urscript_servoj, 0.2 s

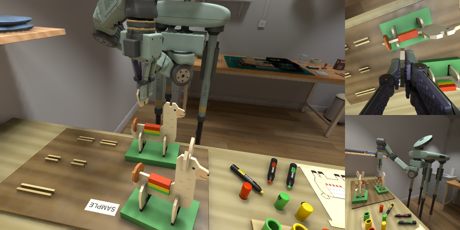R joints 60 118 -65 96 -58 108 -116, 656 -21 1057, 0 0 -100, 26 96 0, 5. Torso joints 570. Base. Camera 1071 147 1251, -84 -17 -51, -22 97 5
servoj([1.0405, 2.0613, -1.1370, 1.6830, -1.0092, 1.8916, -2.0286])
rq_move(244)
set_torso([0.570])
set_base([0.000, 0.000, 0.0000])

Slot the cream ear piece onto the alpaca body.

servoj([0.9485, 2.0878, -1.0873, 1.6629, -0.9740, 1.9352, -2.1087])
rq_move(255)
set_base([0.000, 0.000, 0.0002])
